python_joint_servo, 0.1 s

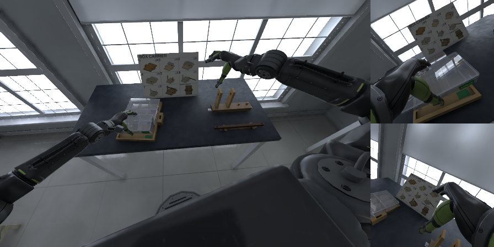R joints 70 84 -68 118 59 -30 53, 522 -306 358, 44 36 -82, 88 0 47, 96, tips 15 -15 122, 21 105 124, 4 109 124, -13 109 120, -28 107 100. L joints 55 43 -77 89 47 -24 40, 571 112 101, 14 -35 -93, -89 36 -27, 96, tips 15 6 124, 21 -110 121, 4 -105 126, -13 -108 121, -28 -107 101. Torso joints 461. Base. Camera 92 -26 660, 56 -20 -81, -34 -94 0
right.servo_j([1.225, 1.471, -1.178, 2.062, 1.032, -0.515, 0.920])
right.gripper.move(0.096)
right.move_thumb(0.015, -0.015, 0.122)
right.move_index(0.021, 0.105, 0.124)
right.move_middle(0.004, 0.109, 0.124)
right.move_ring(-0.013, 0.109, 0.120)
right.move_little(-0.028, 0.107, 0.100)
left.servo_j([0.955, 0.751, -1.347, 1.552, 0.820, -0.424, 0.694])
left.gripper.move(0.096)
left.move_thumb(0.015, 0.006, 0.124)
left.move_index(0.021, -0.110, 0.121)
left.move_middle(0.004, -0.105, 0.126)
left.move_ring(-0.013, -0.108, 0.121)
left.move_little(-0.028, -0.107, 0.101)
torso.move(0.461)
base.move(0.000, 0.000, 0.000)

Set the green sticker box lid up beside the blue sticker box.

right.move_thumb(0.015, -0.015, 0.121)
right.move_index(0.021, 0.109, 0.122)
right.move_ring(-0.013, 0.109, 0.121)
right.move_little(-0.028, 0.108, 0.100)
left.servo_j([0.924, 0.746, -1.324, 1.553, 0.750, -0.424, 0.712])
left.gripper.move(0.083)
left.move_thumb(0.015, -0.007, 0.126)
left.move_index(0.021, -0.102, 0.124)
left.move_middle(0.004, -0.099, 0.126)
left.move_ring(-0.013, -0.106, 0.122)
left.move_little(-0.029, -0.106, 0.102)
